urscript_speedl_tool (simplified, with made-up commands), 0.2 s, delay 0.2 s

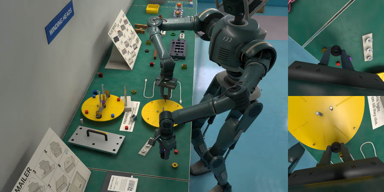R 121 1046 1389, 0 100 1, -93 0 37, 29. L 92 1063 966, 0 100 -1, -49 0 87, 31. Base. Camera 1135, 0 60 80, 100 0 0

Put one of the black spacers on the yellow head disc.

right: speedl(in_tool([0.000, 0.000, 0.000, 0.00, 0.00, 0.00]), a=5)
right: rq_move(255)
left: speedl(in_tool([-0.042, 0.205, -0.053, 0.01, 0.01, 0.61]), a=5)
left: rq_move(255)
set_base([0.000, 0.000, 0.00])
